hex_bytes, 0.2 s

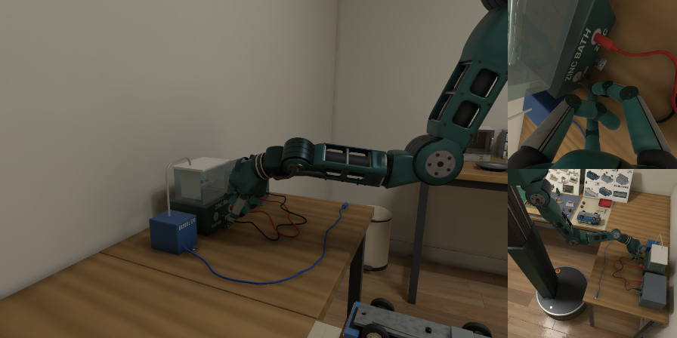R -61 304 796, -43 86 26, 75 50 -43, 15, tips 0 29 104, 8 4 149, -8 5 149. Base. Camera 354, 0 23 97, 100 1 0

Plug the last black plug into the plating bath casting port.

7FF7EB817800800800FFF800800800800800800800800800800800800
